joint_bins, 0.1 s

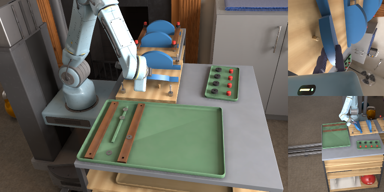R joints 6 19 -27 124 18 100 -92, 398 -32 80, -2 79 -61, -1 61 79, 21. Torso joints 239. Base. Camera 638 -971 654, -21 79 -58, 98 21 -6

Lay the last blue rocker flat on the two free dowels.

126 124 127 125 124 129 135 1 128 128 128 128
